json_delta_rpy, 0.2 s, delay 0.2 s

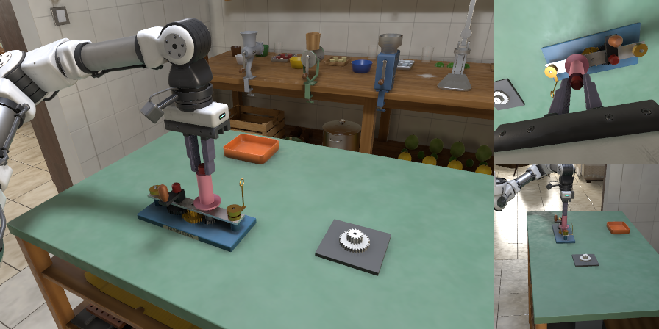R 572 -199 142, 0 0 -100, 18 98 0, 21. Base. Camera 51 -495 458, 82 33 -47, 34 -94 -6

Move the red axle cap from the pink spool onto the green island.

{"arm": {"position": {"x": -0.1, "y": 0.3, "z": 5.4}, "grip": 0.00}}
